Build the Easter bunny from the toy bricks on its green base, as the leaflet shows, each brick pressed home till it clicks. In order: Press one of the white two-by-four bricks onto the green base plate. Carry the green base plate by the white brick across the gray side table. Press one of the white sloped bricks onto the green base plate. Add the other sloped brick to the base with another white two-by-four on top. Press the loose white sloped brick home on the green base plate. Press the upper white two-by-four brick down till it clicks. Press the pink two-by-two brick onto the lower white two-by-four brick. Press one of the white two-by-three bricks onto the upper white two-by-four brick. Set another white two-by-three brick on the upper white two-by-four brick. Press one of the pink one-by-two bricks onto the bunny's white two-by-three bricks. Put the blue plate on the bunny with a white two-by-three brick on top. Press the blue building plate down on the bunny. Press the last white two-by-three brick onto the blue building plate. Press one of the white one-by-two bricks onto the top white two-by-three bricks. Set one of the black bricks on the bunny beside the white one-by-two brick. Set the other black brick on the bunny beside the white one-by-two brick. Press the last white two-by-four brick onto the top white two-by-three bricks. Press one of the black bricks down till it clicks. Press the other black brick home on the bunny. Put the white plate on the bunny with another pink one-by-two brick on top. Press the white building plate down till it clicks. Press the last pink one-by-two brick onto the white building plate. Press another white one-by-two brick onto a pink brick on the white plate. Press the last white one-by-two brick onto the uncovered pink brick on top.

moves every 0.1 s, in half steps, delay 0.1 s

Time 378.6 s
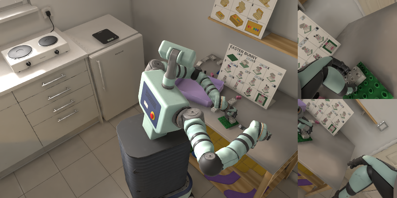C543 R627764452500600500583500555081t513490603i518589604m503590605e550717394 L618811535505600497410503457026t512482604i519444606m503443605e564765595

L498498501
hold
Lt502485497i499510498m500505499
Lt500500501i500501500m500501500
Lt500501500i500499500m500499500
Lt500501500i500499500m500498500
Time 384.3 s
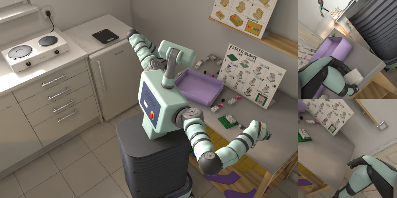C543 R627764453500600500583500555081t513490603i518589604m503590605e551717394 L520813638500600500433500574032t513483604i518440605m503440605e463715638

Lt500499500i500501500m501500500
Lt500495499i500503499m500500499
L499496498t500491498i500505498m500502499
L499486498t501489498i500507498m500503499
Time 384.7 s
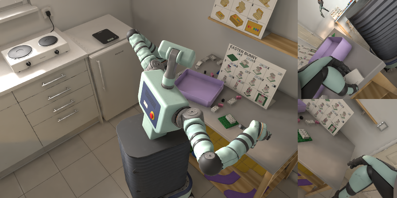C543 R627764453500600500583500555081t513490603i518589604m503590605e551717394 L520813638500600500433500574029t513483605i518442605m503441605e463715638

L498470501e481496487
L500446500t501489498i500507498m500504499
L505430497
L527434501500492500500
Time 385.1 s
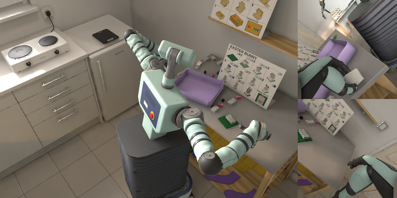C543 R627764453500600500583500555081t513490603i518589604m503590605e551717394 L520805638500600500433500574028t513482604i518442605m503441605e459713635

L555446503500480500500
L584466500497474499500
L606482494499472498500
L614488479500476500500
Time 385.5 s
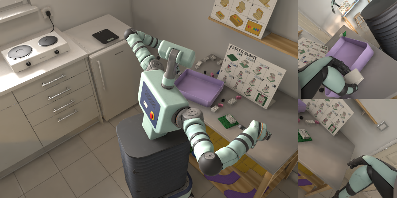C543 R627764452500600500583500555081t513490603i518589604m503590605e551717394 L535795638499600500422500563028t513482604i518442605m503441605e459712634

L614490461499484498500
L613490449501490497500
L611490445501492497500
L611490445501494497500
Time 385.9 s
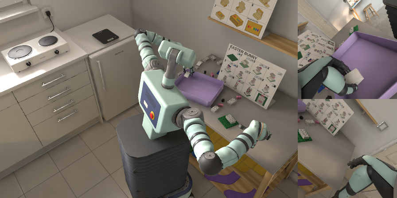C543 R627764453500600500583500555081t513490603i518589604m503590605e551717394 L560794629499600500416499554028t513482604i518442605m503441605e474717643

L611490445501496497500e604524524
L602498450501496497500
L588504456501496497500
L558510468501496497500
